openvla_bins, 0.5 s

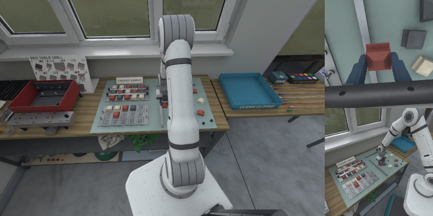R 16 -30 919, 1 62 79, 100 -3 1, 39. Base. Head -27 52. Camera 793, 0 -62 -79

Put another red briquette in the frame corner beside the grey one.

37 124 138 130 126 127 73 128 128 128 128 128
